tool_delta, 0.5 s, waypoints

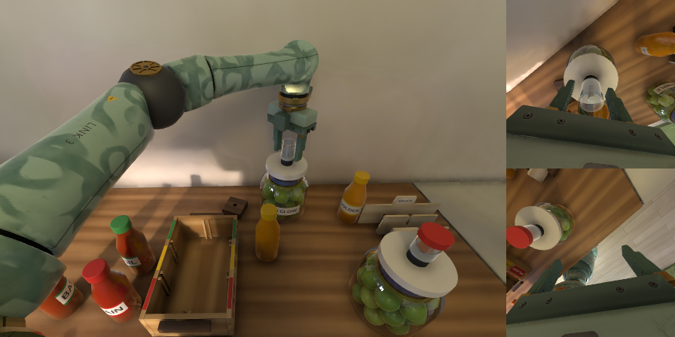R 365 247 93, 0 100 0, 88 0 -48, 110. L 91 313 488, 0 100 0, 70 0 -72, 58. Base. Head 29 37. Camera 525, 0 60 80, 100 0 0

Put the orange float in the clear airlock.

R500500500 L500501439500500500500 B500500500
